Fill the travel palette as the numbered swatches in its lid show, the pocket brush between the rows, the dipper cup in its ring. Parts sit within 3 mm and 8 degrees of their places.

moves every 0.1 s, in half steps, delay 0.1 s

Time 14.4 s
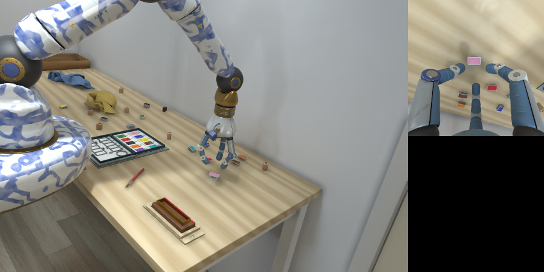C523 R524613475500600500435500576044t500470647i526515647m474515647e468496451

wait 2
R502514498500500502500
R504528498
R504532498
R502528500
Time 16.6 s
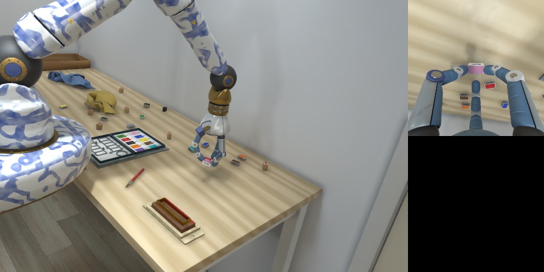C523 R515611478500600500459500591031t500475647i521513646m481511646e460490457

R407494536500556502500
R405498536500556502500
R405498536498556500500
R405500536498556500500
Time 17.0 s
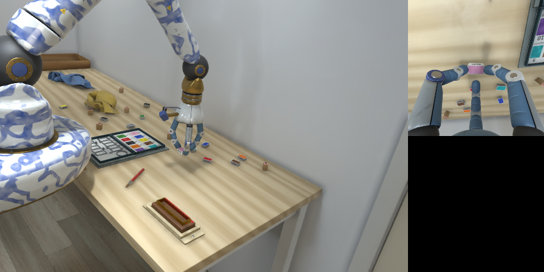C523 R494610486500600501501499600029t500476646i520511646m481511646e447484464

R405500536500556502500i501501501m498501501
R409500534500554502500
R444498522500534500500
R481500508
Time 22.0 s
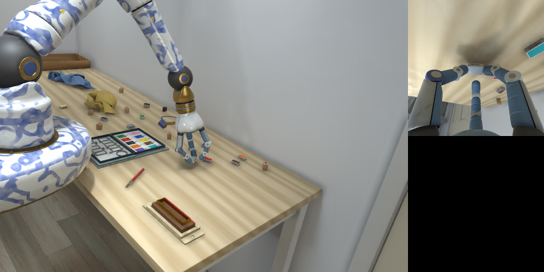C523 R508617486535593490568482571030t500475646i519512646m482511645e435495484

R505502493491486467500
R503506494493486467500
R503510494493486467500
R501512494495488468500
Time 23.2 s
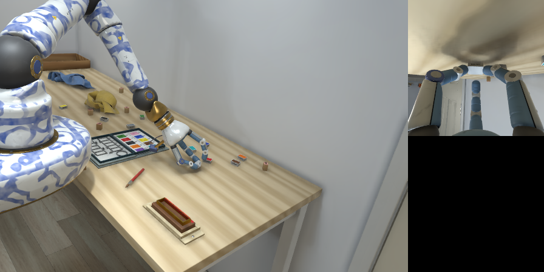C523 R510620484572569493543464583030t500475646i519512646m482511645e417512500

R492504501
R490502501
R488502501
R488502501
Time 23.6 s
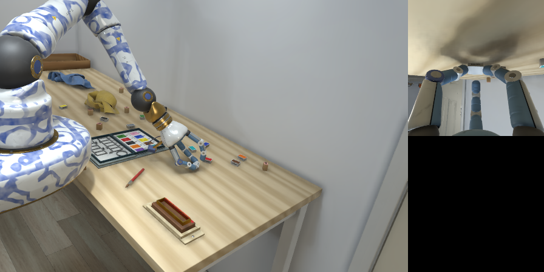C523 R508620484572569493543464583030t500475646i519511646m482511645e415513500

R490502501e494498501
R490502501e494500501
R490502501e494500501
R492500501
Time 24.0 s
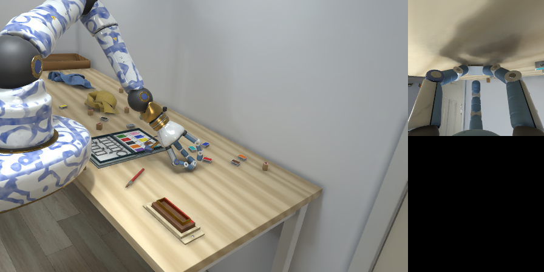C523 R505621484572570493543464583030t500475646i519511646m482511645e413513501

R496500500
R498500500
hold
hold
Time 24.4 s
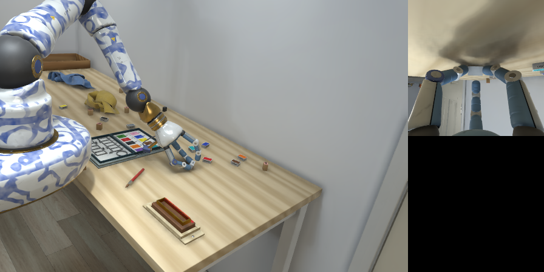C523 R504621484572570493543464583030t500475646i519511646m482511645e413513501

R498500500
hold
R498498500t500501500i500499500
Rt500499500i501500500
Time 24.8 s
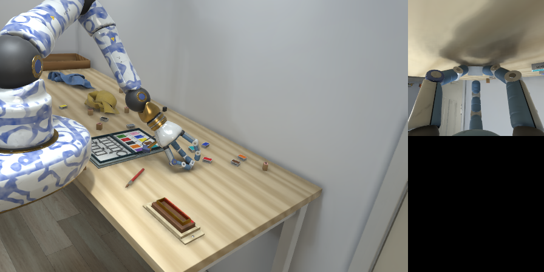C523 R504621485572570493543464583030t500475646i519511646m482511645e412513501

Rt500498500i501501500m499501500
Rt500498500i502501500m498501500
Rt500497500i502501500m497502500
Rt500496500i505503500m495503500
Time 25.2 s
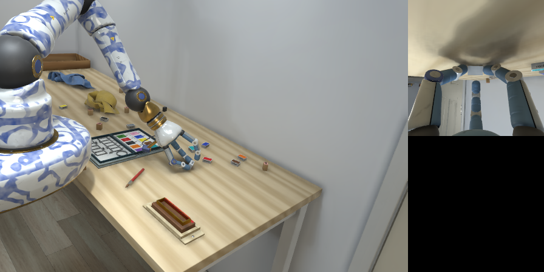C523 R504621485572570493543464583033t500473646i521512646m481511645e412513501

Rt500497500m495503501
Ri504502500m495503501
hold
hold
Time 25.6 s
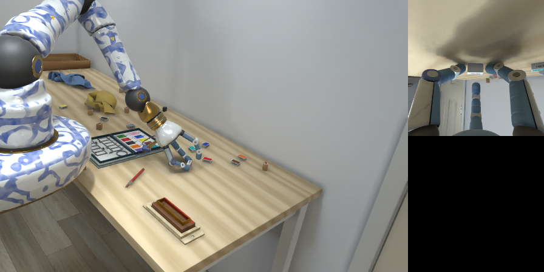C523 R504621485572570493543464583044t500470647i526515646m475515646e412513501

hold
R502490500502500516500
R504480500503500530500
R508474497504500536500
R508472499504500536500
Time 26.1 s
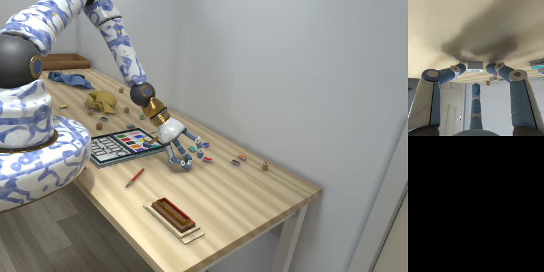C523 R504619484561579494548469582044t500470646i526515647m474515646e424499492

R508472499504500536500
R508474499504500536500
R508484499504500536500
R508494499504500538500
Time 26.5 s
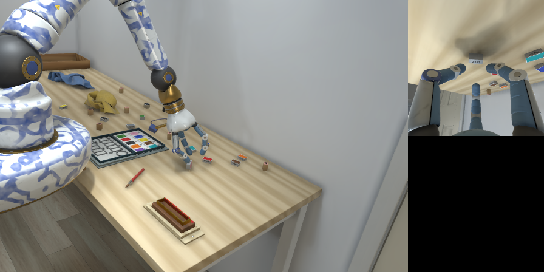C523 R505613484539592496554481582044t500470646i526515647m474515646e439488476

R508500499504500538500
R508502499504500536500
R506504501506500536500
R506504501505500534500
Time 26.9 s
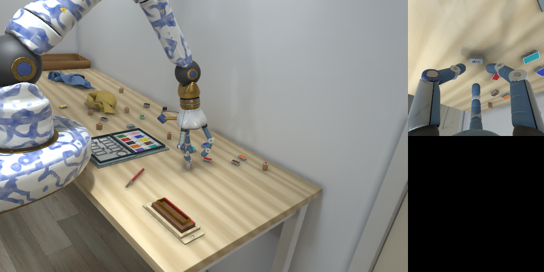C523 R506614484513599498558495581044t500470646i526515647m474515646e452489466

R504500500504500522500
R500500500
hold
hold
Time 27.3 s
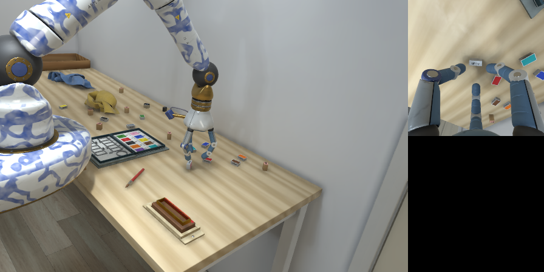C523 R506614484500600500558500581044t500470646i526515647m474515646e457491464

R502506498500504500500
R502512496500508500500
R502518498500510500500
R500522498500510500500
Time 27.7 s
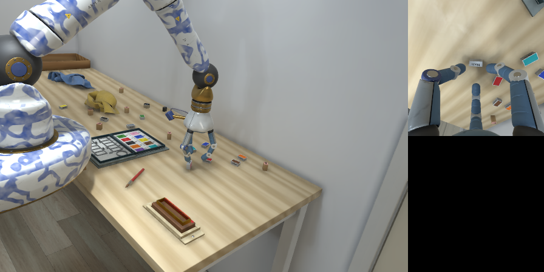C523 R507616483500600500561500579044t500470646i526515647m474515646e458493464

R500526500
R500524500t500503500i498499500m501499500
R500518500t500505500i496498500m503498500
R500510500
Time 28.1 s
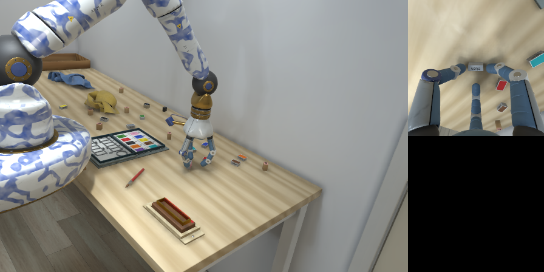C523 R507621483500600500564501577043t500471646i525515646m475515646e460496465

R500504500t500504500i496498500m503498500
Rt500503500i497498500m503498500
Rt500502499i497498499
hold
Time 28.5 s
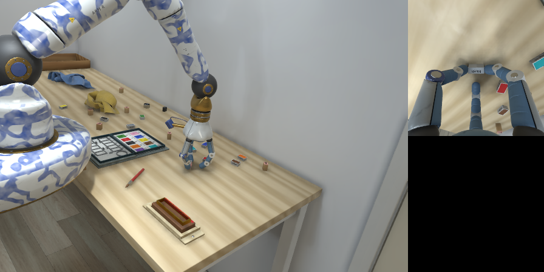C523 R507622483500600500564500577034t500475647i522513647m478513646e460496465

R500498500500500496500t500503499i497498499m502499499
R494494501496500484500
R488488501495500474500
R488484501495500468500t500502500
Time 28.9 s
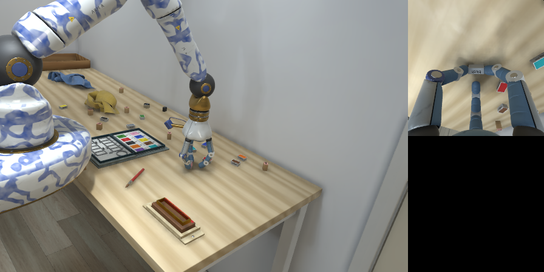C523 R506621483507600498564496577032t500476646i521513646m480511645e455493468

R490486501493500467500i498497499
R490490501492500465500
R490492501492500465500
R490496501493500467500
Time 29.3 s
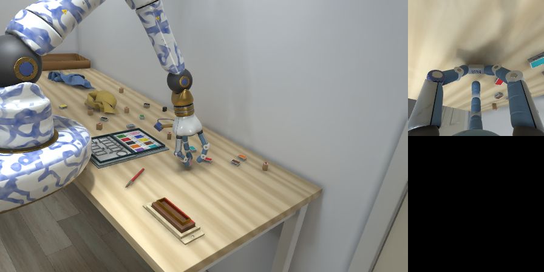C523 R505619484532595495561484577032t500476647i521513646m480511645e440492479

R490498501493500467500
R490502501494502464500
R490504501492500465500
R492506501492500465500
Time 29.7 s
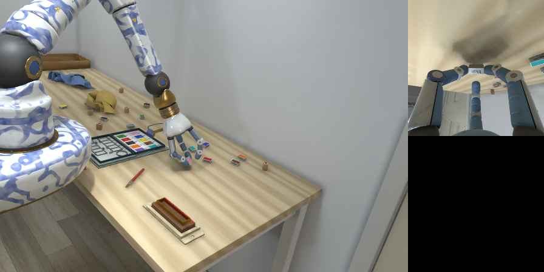C523 R503618484554583491556472578032t500476647i521513646m480511645e421501494

R492508501495500466500
R494508501496500478500
R498508500
R502506500
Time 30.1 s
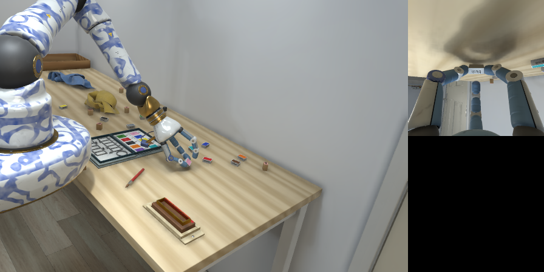C523 R502619484569571488550465579032t500476647i521513646m480511645e407514501

R500506500
hold
hold
hold
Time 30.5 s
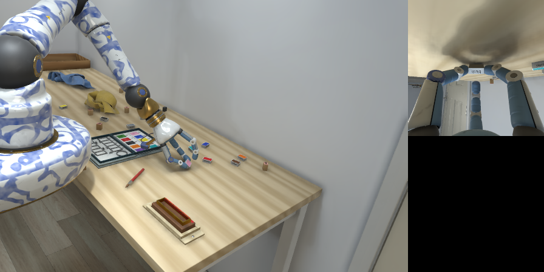C523 R502620484569571488550465579032t500476647i521513646m480511645e407515502

Rt500501499i499498499
Rt500501500i499500500
R500498500t500499500i501501500m499501500
Rt500498500i502501500m498501500
Rt500497500i503501500m497502500
Rt500497500i503501500m497502500
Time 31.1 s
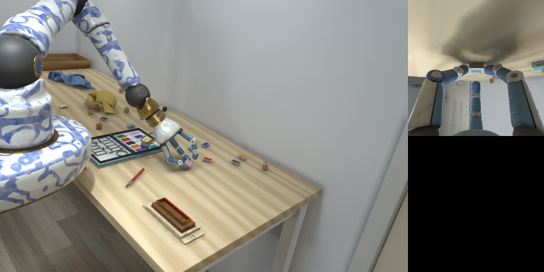C523 R502620484569571488550465579035t500475647i522514646m479512645e407514502

Rt500495500i503501500m496502501
hold
Rt500498500i502500500m497501501
Rm498501501
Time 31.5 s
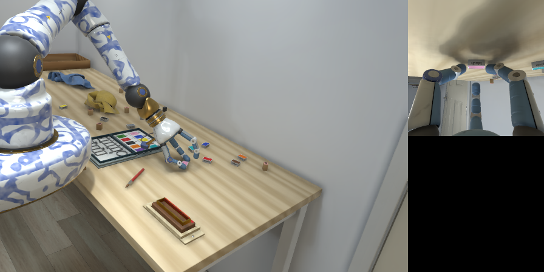C523 R502620484569571488550465579043t500470647i526515647m475514646e407514502

Ri501500500
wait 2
R502494498501500514500
R502486500505500528500
R504482500508500535500
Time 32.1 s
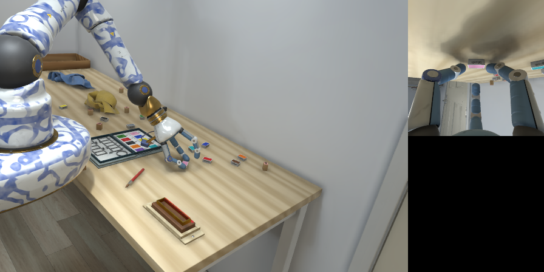C523 R502619484562578489553469579044t500470647i526515647m474515647e415506497

R504480500508500535500
R504480500506500536500
R504482500506500536500
R504488500508500535500
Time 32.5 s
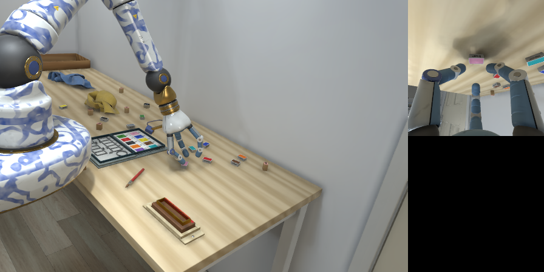C523 R502616484540591493560480577044t500470647i526515647m474515647e433491482

R506496499508500535500
R506500499507500533500
R506502499508500535500e562504453
R506502499506500536500
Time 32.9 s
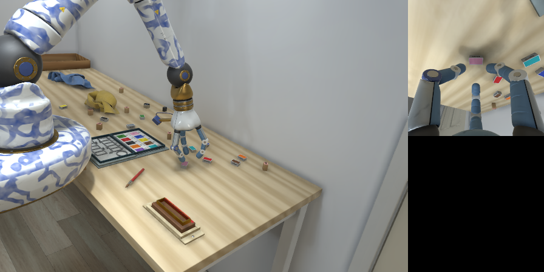C523 R503615484516599497564492577044t500470647i526515647m474515647e448489470

R504504502505500534500
R502502500506500519500
hold
R498500500500500502500
